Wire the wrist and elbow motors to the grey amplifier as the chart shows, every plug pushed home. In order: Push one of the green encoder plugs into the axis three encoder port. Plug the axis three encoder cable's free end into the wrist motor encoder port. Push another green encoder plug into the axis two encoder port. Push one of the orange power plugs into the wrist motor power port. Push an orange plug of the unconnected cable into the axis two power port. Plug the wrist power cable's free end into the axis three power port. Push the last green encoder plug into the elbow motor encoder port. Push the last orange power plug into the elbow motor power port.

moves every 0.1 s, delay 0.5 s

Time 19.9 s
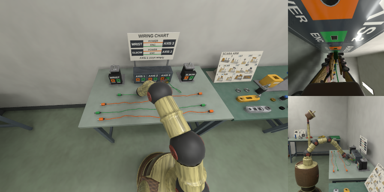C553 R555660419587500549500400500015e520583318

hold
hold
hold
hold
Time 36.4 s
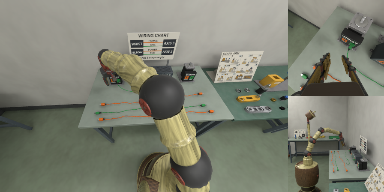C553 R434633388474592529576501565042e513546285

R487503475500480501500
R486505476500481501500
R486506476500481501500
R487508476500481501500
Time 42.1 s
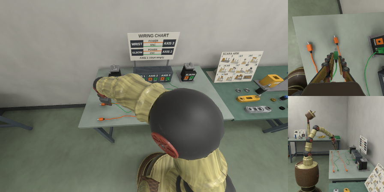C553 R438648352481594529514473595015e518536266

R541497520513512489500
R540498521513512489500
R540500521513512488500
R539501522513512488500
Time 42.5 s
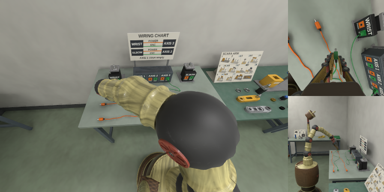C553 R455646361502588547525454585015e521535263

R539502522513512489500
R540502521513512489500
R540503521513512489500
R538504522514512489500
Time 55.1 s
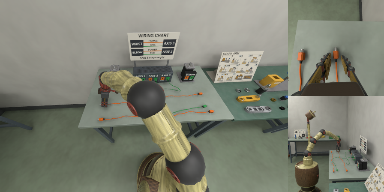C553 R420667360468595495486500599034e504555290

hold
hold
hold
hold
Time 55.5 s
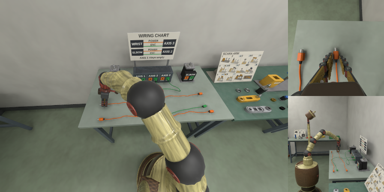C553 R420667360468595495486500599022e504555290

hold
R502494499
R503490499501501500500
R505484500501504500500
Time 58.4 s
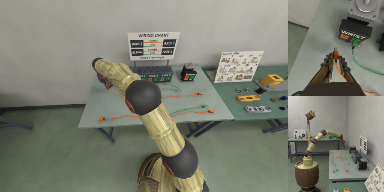C553 R428650394488595529593500538019e501558294

hold
R501498499500501500500
hold
hold
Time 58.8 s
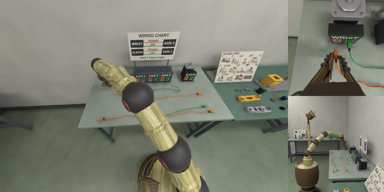C553 R428654401496595532599500513019e497565299

hold
hold
hold
hold
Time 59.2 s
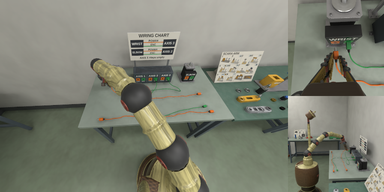C553 R429655402499595533600499506019e496567300

R501497501
R500497504501500501500
R500498506
R500498506
R500497506
R500498505
R501500505
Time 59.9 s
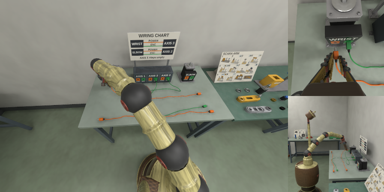C553 R428655403499595532600499506019e496568300

R501500505
R501499505
R500498506
hold
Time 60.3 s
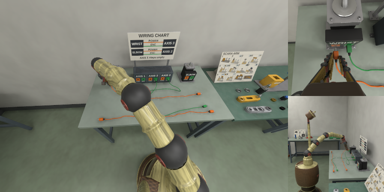C553 R428655406498594533600500506019e495570302

R500497503
hold
hold
R500498504
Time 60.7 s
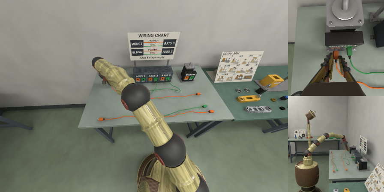C553 R428656408498594533600500506019e495572304

R500498509502500500500
R500499512
R500499513503500501500
R500499510
hold
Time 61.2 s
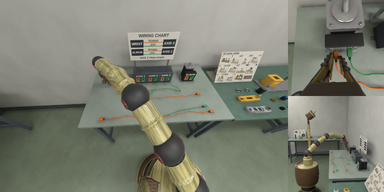C553 R428656410498595532600500506019e494574305

hold
R500498504502500501500
R501498499501500501500
R501498497
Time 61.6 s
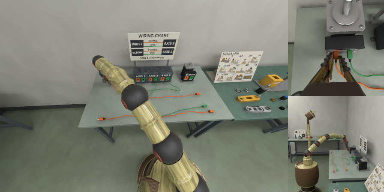C553 R428656413499595532600500506019e493577308

R501498497
R501497497
hold
hold
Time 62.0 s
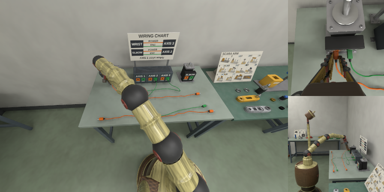C553 R427656413498595532600500506019e493577309

hold
R501497497500500500523
hold
hold
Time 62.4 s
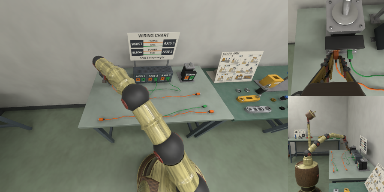C553 R428656411498595533600500506019e494575306

hold
hold
hold
hold
hold
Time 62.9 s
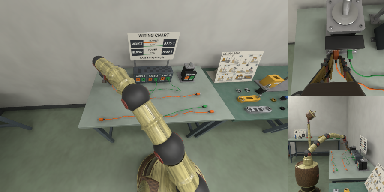C553 R428656411498594533600500506019e494574305

hold
hold
hold
hold
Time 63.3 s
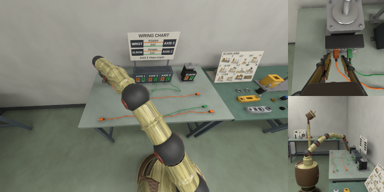C553 R428655411498595533600500506042e494574305

R502498498
hold
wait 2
R501495497
R501491494
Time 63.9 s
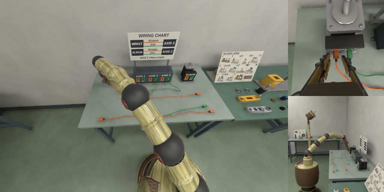C553 R428656410498595533600500506042e494574305

R501483490500499500500
R502477487500496500500
R502473485500492500500
R502474482500488500500
R501475480500484500500
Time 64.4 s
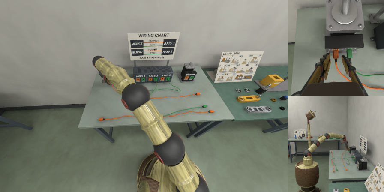C553 R428655410498595532600500506042e495574305

R500477478500482500500
R500480476500481500500
R500482475500481500500
R501484473499481500500
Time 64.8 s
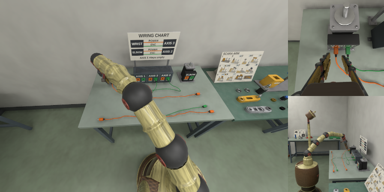C553 R428647406496594532599500512042e497567301

R500487471499481500500
R500490470499481500500
R500492470500481500500
R500494470500481500500
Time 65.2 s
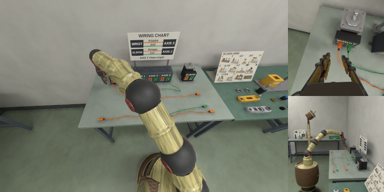C553 R428638397488594531593500537042e502557294

R500496469499481500500
R500498469499481499500
R500500469499481500500
R499501469499481500500
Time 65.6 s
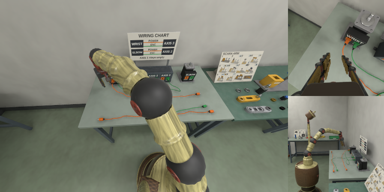C553 R428633385479594526578500562042e508549287

R500502469500481500500
R499504469500481500500
R500506470499481500500
R500508471499481500500
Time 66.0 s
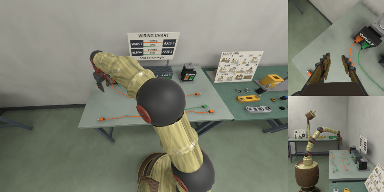C553 R427632373473594519558500582042e512544280

R500509472499481500500
R500511474500482500500
R500511478500484500500
R500507484500488500500
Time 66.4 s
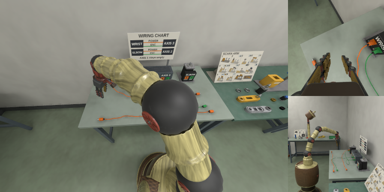C553 R427634360469594511532499595042e515540275

R501504490499493500500
R501502494499497500500
hold
hold
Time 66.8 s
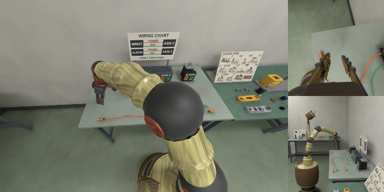C553 R426639348467595502505500600042e516539273

hold
R501505491
R502513482
R502522471
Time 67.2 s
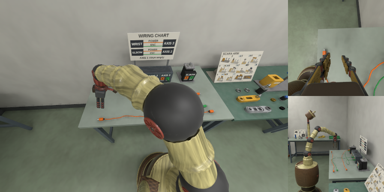C553 R426642344467595497492500600042e516540273

R502527465
R501532467
R500531476
R499525486500500500500
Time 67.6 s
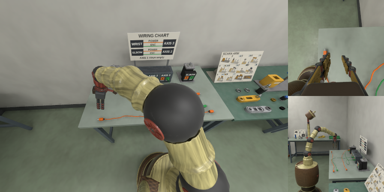C553 R426644341468595497492501600042e516540272

R499517494
R499507498
hold
hold
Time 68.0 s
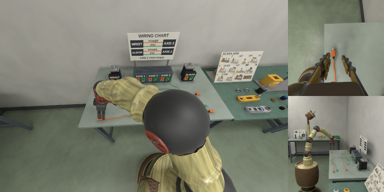C553 R426657329468595497493500600042e516539268

hold
R500502499500500500492
R498507499500500500486
R498507499
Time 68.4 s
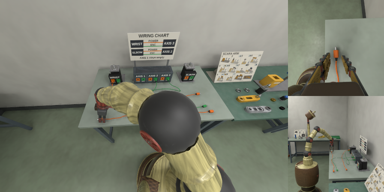C553 R426664327468595498493500600042e514541268

R498504499
hold
hold
R501498499501500500472
hold
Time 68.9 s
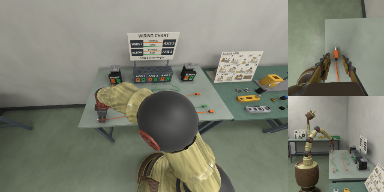C553 R425665327468595497493500600041e512541269

R501498499500500500500
hold
hold
hold
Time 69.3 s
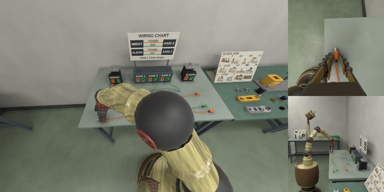C553 R425667327468595497493500600028e512542270

hold
hold
R502494499
R505488500500501500500
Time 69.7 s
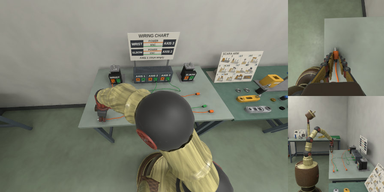C553 R425667327468595498493500600019e512542270

R511479504500504500500
R517472508500508500500
R525467515500513500500
R532467522500516500500
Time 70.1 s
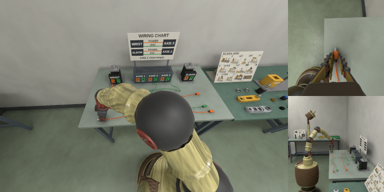C553 R425667327468595498493500600019e512542270

R537471527500518499500
R541477529500519499500
R542482531500520499500
R543485532500520499500
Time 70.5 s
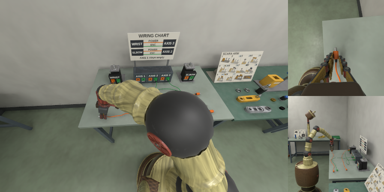C553 R430658330467594500501500600019e517539267

R544489533500520499500
R545491533501520499500
R545493533501520499500
R545495534501520499500
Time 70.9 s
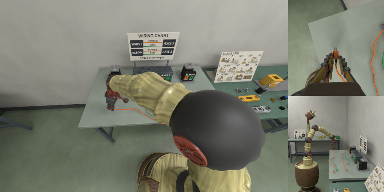C553 R446647342468594509528501596019e527534263

R544498535500520499500
R544500535500520499500
R543502536501520499500
R543503536501520499500
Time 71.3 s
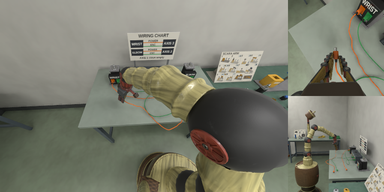C553 R465643356472594517555501584019e533532263

R543505536501519499500
R542506537501519499500
R540509537501520499500
R537511537501519499500
